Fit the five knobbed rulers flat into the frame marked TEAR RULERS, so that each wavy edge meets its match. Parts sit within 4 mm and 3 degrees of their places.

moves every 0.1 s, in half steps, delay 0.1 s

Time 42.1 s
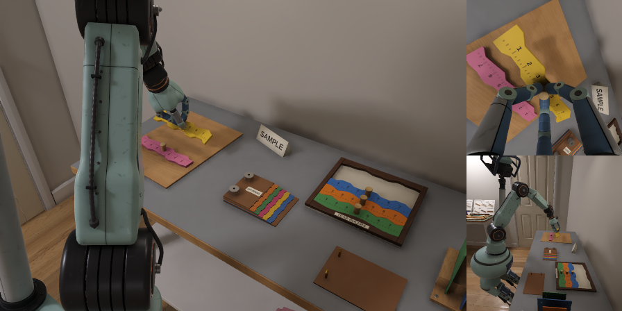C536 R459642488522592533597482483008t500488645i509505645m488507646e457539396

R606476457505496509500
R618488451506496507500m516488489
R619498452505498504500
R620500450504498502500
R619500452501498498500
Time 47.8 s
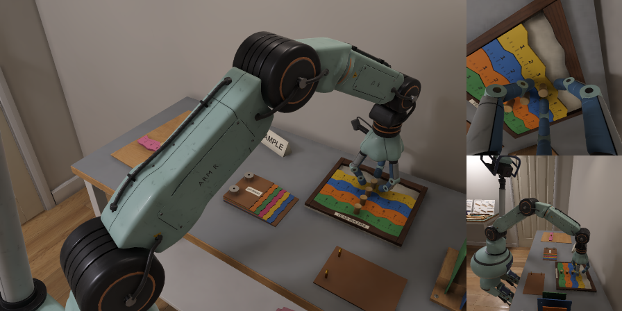C536 R582656438504600504600496498038t500473646i523513646m477513647e513561389

R467440509505476489500
R441438517508458482500
R412444523513444473500
R392460529513434467500
R381476533512430466500
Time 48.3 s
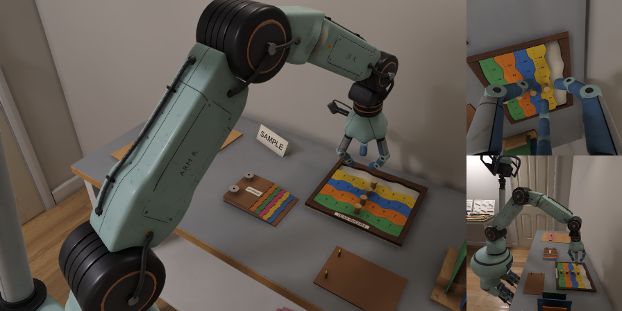C536 R571641442516598514595481526038t500473646i523513646m476514647e499544383

R378490534508430468500
R381500533501430474500
R381502533496432480500
R379502536490430484500
R381500537489432486500
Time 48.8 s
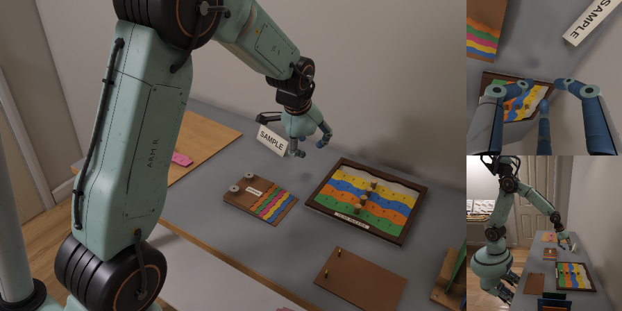C536 R538638451526591534550458575038t500473646i523513646m476514647e478530374

R381500537489432486500
R379500536490432484500
R381500537492432485500
R381500537493432486500
R382502535493432486500
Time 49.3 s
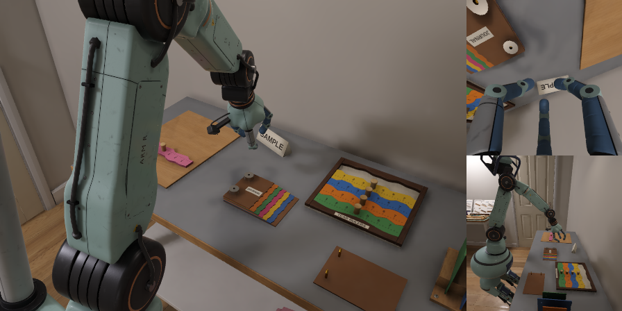C536 R505637461517591539487463592038t500473646i523513646m476514647e470528372

R381502537492430485500
R380502539489430486500
R382504540485432489500
R382516540478430490500
R385530539474430490500
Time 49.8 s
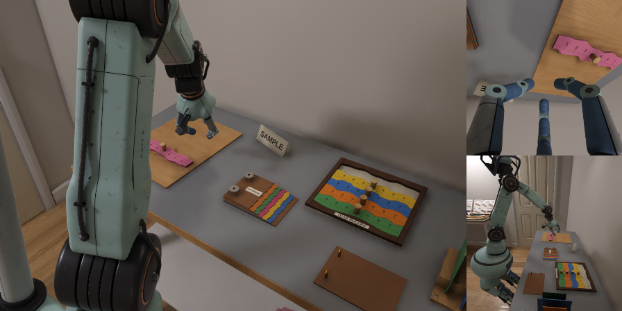C536 R472638471505593537429477566038t500473646i523513646m476514647e465529377

R395540535474434490500
R413542530478440490500
R442532521485456493500
R468520512490474498500
R488508503
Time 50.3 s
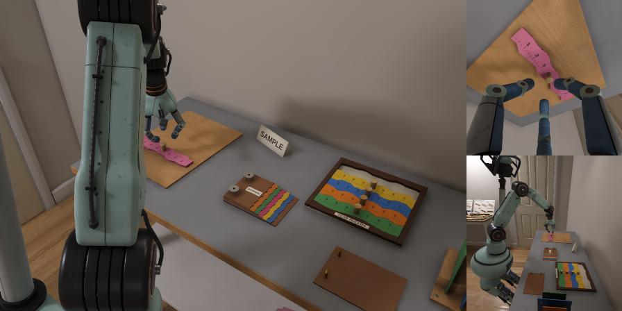C536 R446647479499599517402496520038t500473646i523513646m476514647e458538396

R496502500500498500500
R500500500
hold
Rt500505500i496498500m505497500
R501504498491500500500
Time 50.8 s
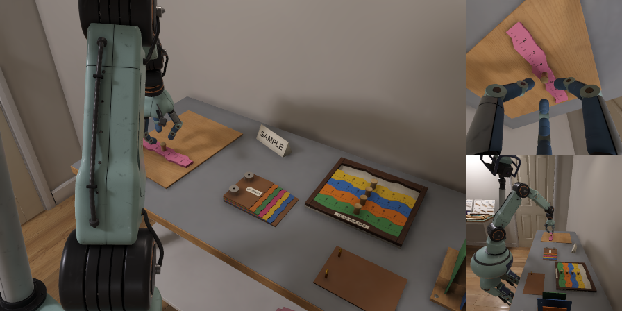C536 R444648480499599515401496515038t500473646i523513646m476514647e457540397

R501512498483498499500t500505500i496498500
R502520501481498498500t500505500i496498500m505497500
R502526501483500499500t500505500i496498500m505497500
R501528498489500499500t500505500i496497500m505497500
R501526498496498500500t500505500i496497500m505497500
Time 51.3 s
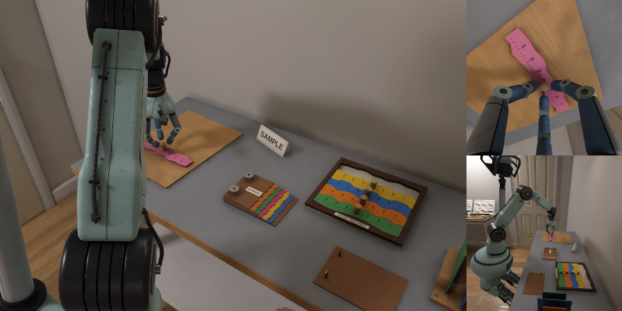C536 R445653479500600502401499514022t500481647i517510647m484509647e457545403

R500520500t500505500i496497500m505497500
R500512500t500505500i496498500m505497500
Rt500499500i496498500m501500499
Rt500503498i496498498m505497497
Rt500508496i489494494m512493493
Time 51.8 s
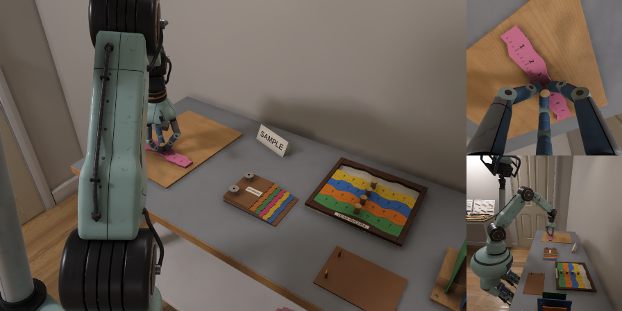C536 R445657479500600501401500513013t500485647i513507647m488507647e456547406

Rt500514493i484491489m518490489
Rt500514493i483490489m519489488
hold
hold
R500494500m517490489
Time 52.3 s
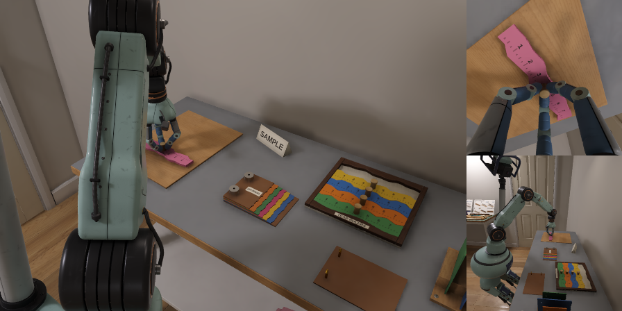C536 R445657479500600501401500514008t500488646i511506645m490506646e456547406

R500486500
R500470500
R503454499500504500500
R517440497502514501500
R535432492506526501500
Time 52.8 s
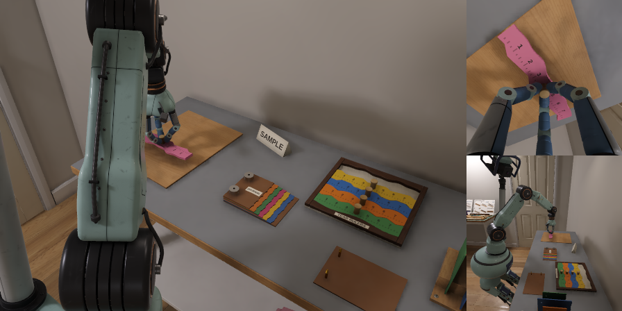C536 R445649479500600501401499516008t500488646i511506645m490506646e457544403

R563428483515544500500
R587432474522558504500
R607442470527568504500
R616454470529572505500
R618472469531570505500
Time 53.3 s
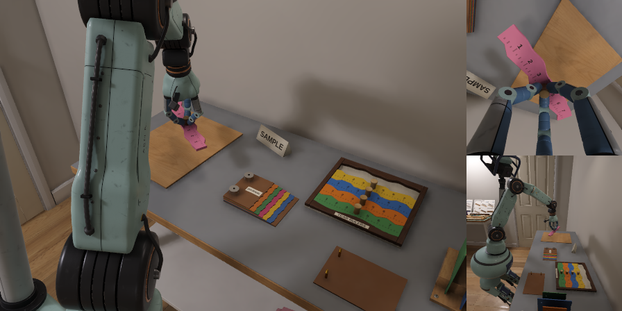C536 R467631474502598520421489561008t500488646i511506645m490506646e464533385

R621486468530570507500
R620494470525570507500
R617500471523568508500
R619502472517568510500
R621502473511568514500
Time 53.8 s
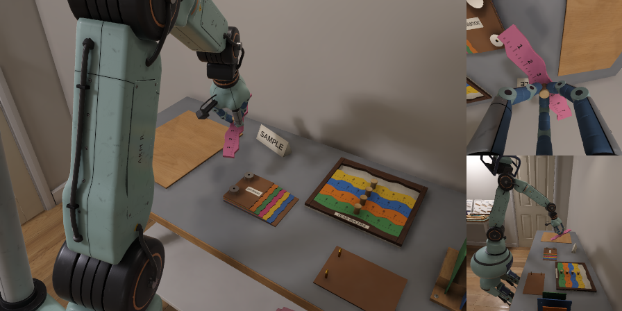C536 R500628466513591539476465590008t500488646i511506645m490506646e468527370

R618502474508568515500i484492490
R621502473508568515500
R621500473508568517500
R623502473507568519500
R622504475504568520500
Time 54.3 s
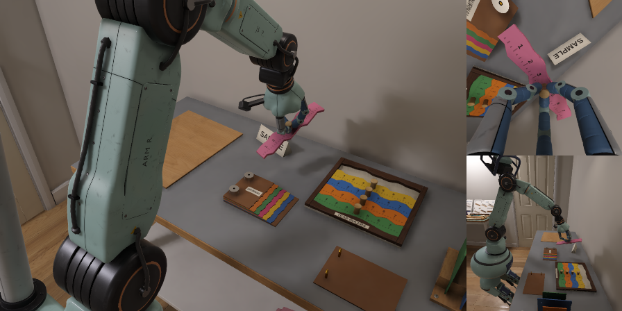C536 R533628458522591535539459582008t500488646i511506645m490506646e475529373

R623508473499570522500
R623520473494570526500
R622536475492570527500
R619548476490570526500
R617556475488570525500
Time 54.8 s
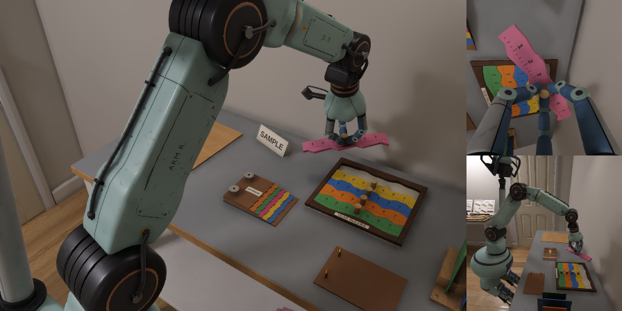C536 R567635451517597517589477539008t500488646i511506645m490506646e493541383

R600560480487562523500
R577560485489552519500
R548552492491536514500
R523544498494518508500
R507528499
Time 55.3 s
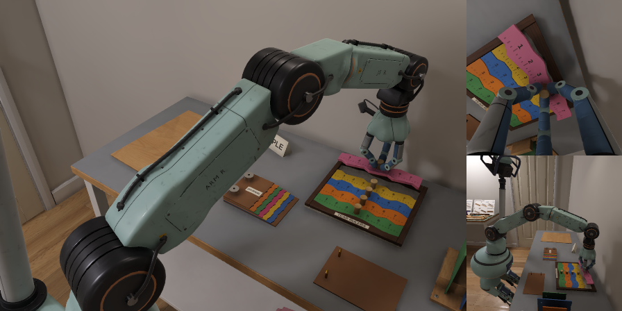C536 R587650446502600502600498495008t500488646i511506645m490506646e517569393

R502516501
R500506500501500498500
hold
hold
R498500499497502501500
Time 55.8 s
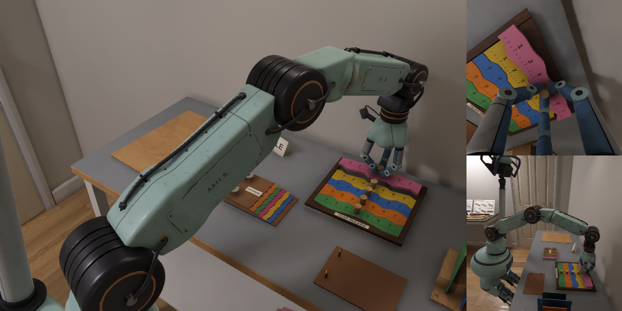C536 R588654446502600501600498494008t500488646i511506645m490506646e519572394

R499502497496502505500
R499504497497502505500
R501504498502500505500t501514493i485492491m518490488
R501506498503500504500
R501508498
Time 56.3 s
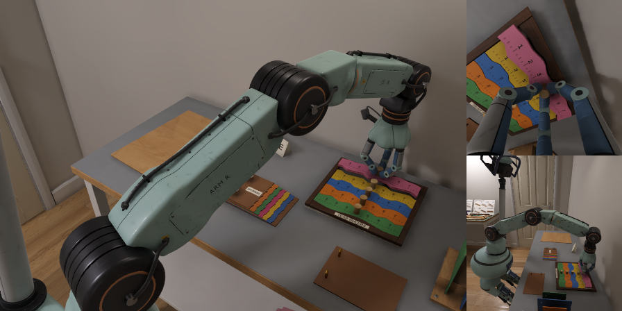C536 R587654445498600500600502493008t500488646i511506645m490506646e520575394

R500508500501500503500
R500506500
R503504499500500500500
R503502499499500497500
R500504500496500494500
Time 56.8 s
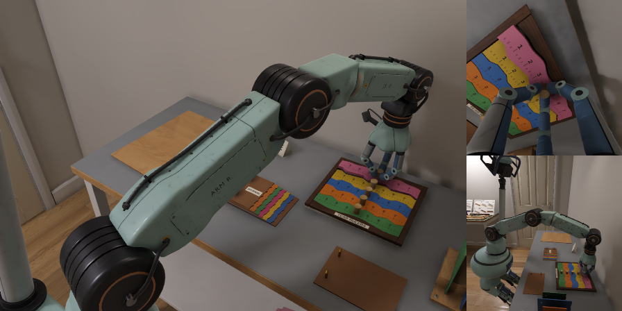C536 R588656445497600500600503492008t500488646i511506645m491506646e521576394

R498508499494500493500
R498508499
R500506500499500497500
R500504500
R500506500
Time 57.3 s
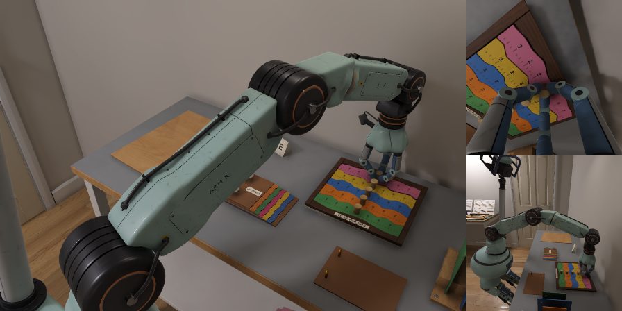C536 R588658445501600498600499492008t500488646i511506645m491506646e519575395

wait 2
Rt500507497i492496496m509494495
R500502500t500499500i499500500m501500500
R500500500t500498500i502501500m498501500
Rt500496500i503502500m497502500
R500498500t500490500i509505500m490506500
R500496500t500477500i520512500m478512500
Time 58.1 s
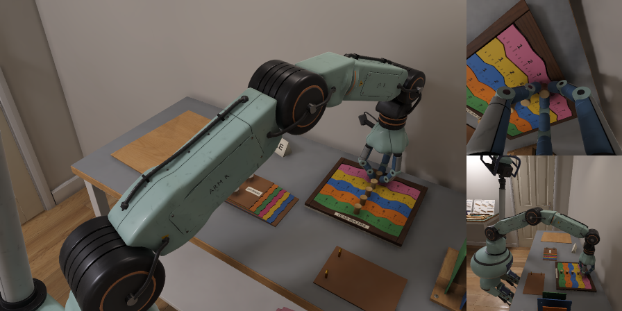C536 R588658445501600498600498492015t500484646i514508646m488508646e519575395

R500492500t500479500
R500486500i512507500m487507500
R500470500
R496454498501500498500m498501500
R490440493505500494500
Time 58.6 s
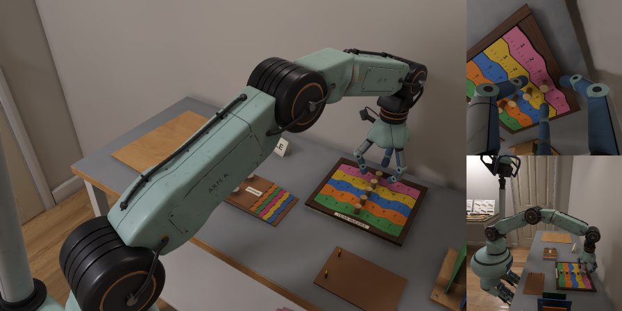C536 R588653445502600498600498492059t500462646i532519646m468519646e519573394

R482434487510500489500
R473430478514500484500
R466430473519500478500
R462434469523500475500
R460440468521500474500
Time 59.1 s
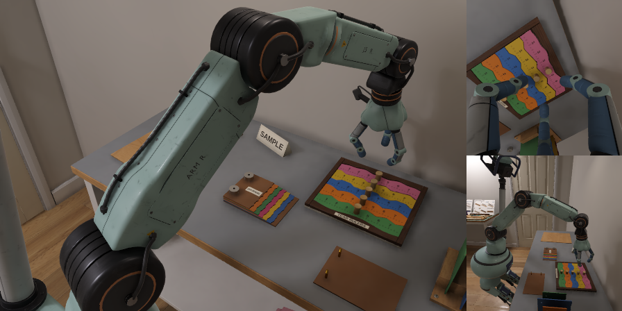C536 R582634440517598511598484491060t500462646i532519646m467519646e506551385

R463458471519500478500
R468474478516498481500
R481490484510500489500
R489498490505500494500
hold
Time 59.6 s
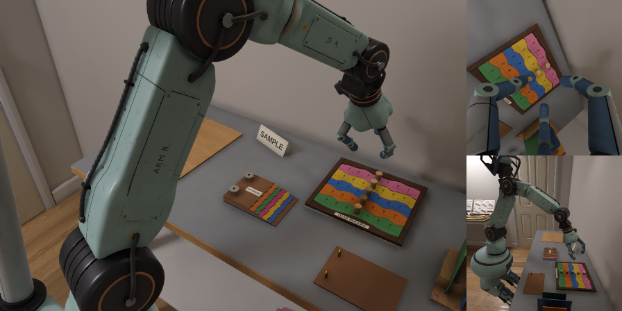C536 R574626434533591525594469488060t500462646i532519646m467519646e489534373

hold
hold
hold
hold
hold
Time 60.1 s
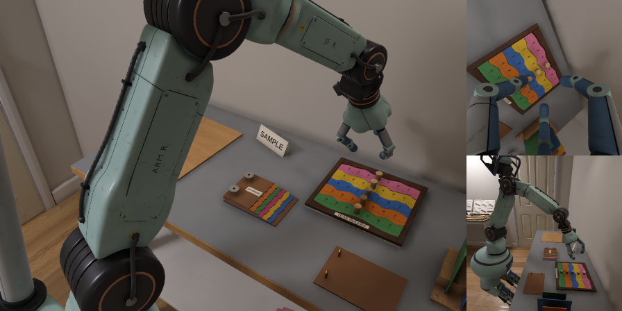C536 R574626434534591526594468488060t500462646i532519646m467519646e488533372

hold
hold
hold
hold
hold
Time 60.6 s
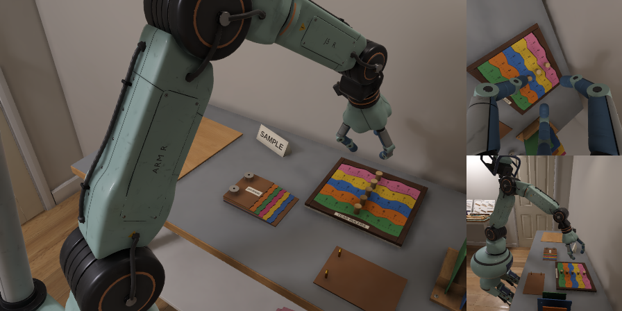C536 R574626434534591526594468488060t500462646i532519646m467519646e488533372

done
